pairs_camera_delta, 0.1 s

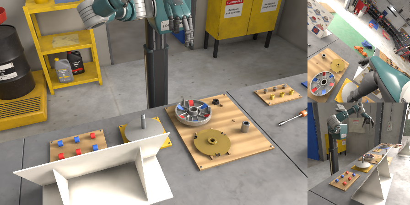R 96 -233 941, 3 79 62, 36 57 -74, 96, tips 15 -12 123, 24 105 124, 6 106 125, -10 40 68, -22 38 63. Base. Camera 1670, -3 -79 -62

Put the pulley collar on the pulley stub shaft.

position x=+3 y=+2 z=+1 thumb thumb_x=+0 thumb_y=+5 thumb_z=+1 index index_x=+0 index_y=-8 index_z=+1 middle middle_x=+0 middle_y=-6 middle_z=+0 ring ring_x=+0 ring_y=+1 ring_z=-2 little little_x=+1 little_y=+1 little_z=-4 | base forward=+0 left=+0 turn_left=+0.0
